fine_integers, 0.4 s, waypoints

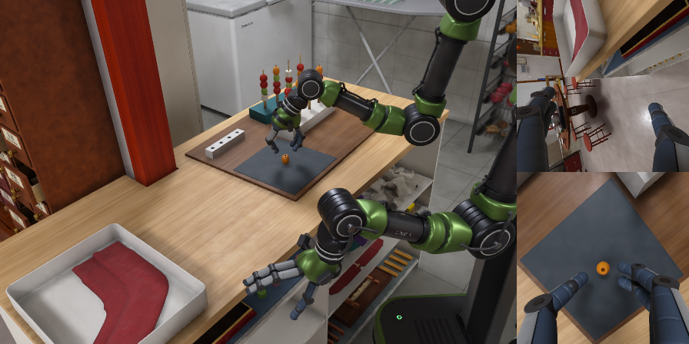R 542 -285 77, 4 -21 -98, -96 -29 2, 41, tips 0 -29 146, 12 28 147, -12 28 147. L 593 353 102, 78 20 -60, -58 -15 -80, 126, tips 0 75 145, 12 -74 147, -12 -74 147. Base. Camera 581 1011 861, 3 -83 -56, -100 0 -6
54157,-28535,7749,24018,-17803,2364,4072,0,-2945,14568,1151,2833,14699,-1152,2841,14651,59278,35286,10208,-18260,14162,-7142,12610,0,7519,14543,1151,-7409,14653,-1152,-7409,14653,0,0,0

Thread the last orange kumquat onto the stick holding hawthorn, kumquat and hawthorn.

54168,-28552,6444,24042,-17806,2347,3110,0,-2445,14568,1152,2333,14699,-1151,2341,14651,59274,35269,10219,-18259,14162,-7142,12610,0,7519,14543,1152,-7410,14652,-1151,-7410,14652,-4,3,-1
